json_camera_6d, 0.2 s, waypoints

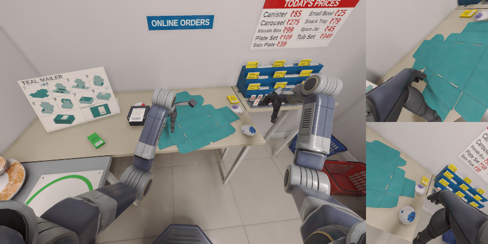R 406 -50 641, -2 69 73, -2 -73 69, 96, tips 15 -12 123, 21 106 124, 4 106 125, -13 107 122, -28 104 102. L -51 1 675, 0 75 66, 2 66 -75, 96, tips 15 12 123, 21 -106 124, 4 -106 125, -13 -107 122, -28 -104 102. Base. Head 2 46. Camera 1474, 0 -69 -72
{"right": {"position": [0.406, -0.050, 0.641], "rotation": [-1.000, -0.003, -0.028, -0.017, -0.728, 0.686], "gripper": 0.096, "thumb": [0.015, -0.012, 0.123], "index": [0.021, 0.106, 0.124], "middle": [0.004, 0.106, 0.125], "ring": [-0.013, 0.107, 0.122], "little": [-0.028, 0.104, 0.102]}, "left": {"position": [-0.051, 0.001, 0.675], "rotation": [1.000, -0.017, 0.015, 0.022, 0.660, -0.751], "gripper": 0.096, "thumb": [0.015, 0.012, 0.123], "index": [0.021, -0.106, 0.124], "middle": [0.004, -0.106, 0.125], "ring": [-0.013, -0.107, 0.122], "little": [-0.028, -0.104, 0.102]}, "base": [0.000, 0.000, 0.000], "head": [0.043, 0.807]}

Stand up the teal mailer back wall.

{"right": {"position": [0.388, -0.020, 0.672], "rotation": [-1.000, 0.013, -0.023, -0.025, -0.677, 0.735], "gripper": 0.096, "thumb": [0.015, -0.012, 0.123], "index": [0.021, 0.106, 0.124], "middle": [0.004, 0.106, 0.125], "ring": [-0.013, 0.107, 0.122], "little": [-0.028, 0.104, 0.102]}, "left": {"position": [-0.051, 0.001, 0.675], "rotation": [1.000, -0.017, 0.015, 0.022, 0.659, -0.751], "gripper": 0.096, "thumb": [0.015, 0.012, 0.123], "index": [0.021, -0.106, 0.124], "middle": [0.004, -0.106, 0.125], "ring": [-0.013, -0.107, 0.122], "little": [-0.028, -0.104, 0.102]}, "base": [0.000, 0.000, 0.000], "head": [0.043, 0.807]}
